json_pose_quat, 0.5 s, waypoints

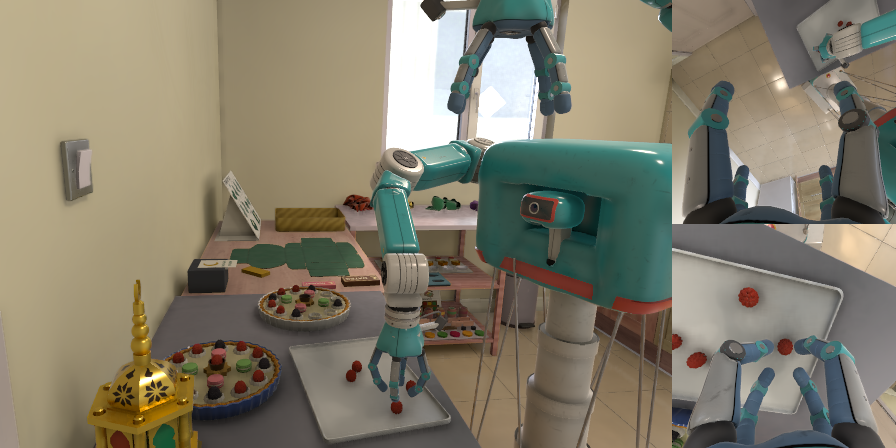R 485 6 812, 0 0 -100, 72 70 0, 35, tips 0 -24 123, 24 0 123, 0 24 123, -24 0 124. L 523 220 1296, 0 0 -100, 0 -100 0, 126, tips 0 73 123, 73 0 123, 0 -73 123, -73 0 123. Base. Camera 952 605 1272, -47 -85 -21, -88 48 2
{"right": {"position": [0.485, 0.006, 0.812], "rotation": [0.001, 0.389, 0.921, -0.001], "gripper": 0.035, "thumb": [0.000, -0.024, 0.123], "index": [0.024, 0.000, 0.123], "middle": [0.000, 0.024, 0.123], "ring": [-0.024, 0.000, 0.124]}, "left": {"position": [0.523, 0.220, 1.296], "rotation": [0.000, 1.000, -0.001, 0.000], "gripper": 0.126, "thumb": [0.000, 0.073, 0.123], "index": [0.073, 0.000, 0.123], "middle": [0.000, -0.073, 0.123], "ring": [-0.073, 0.000, 0.123]}, "base": [0.000, 0.000, 0.000]}

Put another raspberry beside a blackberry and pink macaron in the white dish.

{"right": {"position": [0.486, 0.007, 0.786], "gripper": 0.022, "thumb": [0.000, -0.017, 0.123], "index": [0.018, 0.000, 0.123], "middle": [0.000, 0.017, 0.123], "ring": [-0.017, 0.000, 0.124]}}
